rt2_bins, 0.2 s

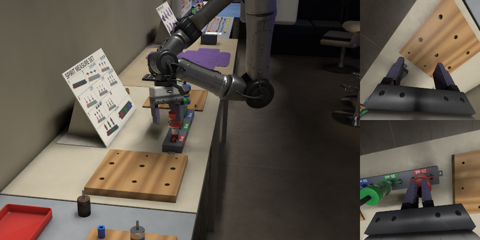R 290 125 146, -33 0 -94, -1 100 0, 11. L 288 316 179, -11 18 -98, 84 54 0, 67. Base. Camera 57 1659 701, 13 -92 -36, -99 -15 2

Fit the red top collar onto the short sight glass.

0 127 128 123 128 128 128 255 128 128 128 128 128 128 73 128 128 128
